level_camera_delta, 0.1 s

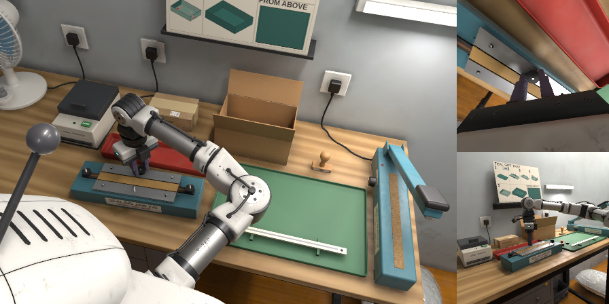R -209 863 709, 1 100 0, 74 0 67, 23. Base. Camera 945, 4 74 67, 100 -5 0

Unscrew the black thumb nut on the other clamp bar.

R499500499499519500515 B500500500
